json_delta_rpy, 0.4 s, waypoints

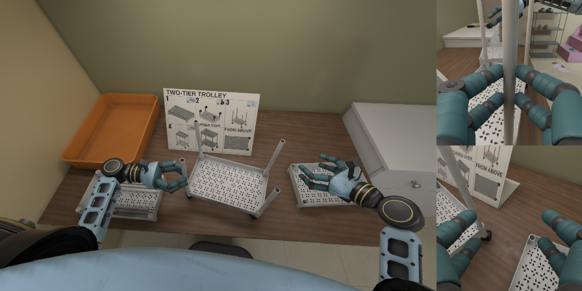R 417 -261 244, 71 49 -50, 57 -82 1, 70, tips 19 -43 131, 19 43 131, -19 43 131, -19 -43 131. L 332 153 218, 8 -99 -9, -100 -8 -1, 8, tips 19 12 130, 19 -12 130, -19 -12 130, -19 12 130. Base. Head 8 56. Camera 121 9 748, 55 8 -83, 14 -99 0

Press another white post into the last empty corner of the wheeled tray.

{"right": {"position": {"x": -0.2, "y": 0.8, "z": 0.3}, "grip": 0.62, "thumb": {"thumb_x": 0.0, "thumb_y": -0.2, "thumb_z": 0.0}, "index": {"index_x": 0.0, "index_y": 0.1, "index_z": -0.4}, "middle": {"middle_x": 0.0, "middle_y": 0.0, "middle_z": -0.2}, "ring": {"ring_x": 0.0, "ring_y": -0.4, "ring_z": 0.0}}, "left": {"position": {"x": -1.4, "y": 9.9, "z": -4.0}, "rotation": {"roll": -4.5, "pitch": 0.2, "yaw": 0.1}, "grip": 0.00, "thumb": {"thumb_x": -0.1, "thumb_y": -12.1, "thumb_z": -4.7}, "index": {"index_x": 0.0, "index_y": 20.8, "index_z": -10.9}, "middle": {"middle_x": 0.0, "middle_y": 20.3, "middle_z": -9.5}, "ring": {"ring_x": 0.0, "ring_y": -20.4, "ring_z": -9.5}}, "base": {"forward": -0.3, "left": 0.3, "turn_left": 0.0}}
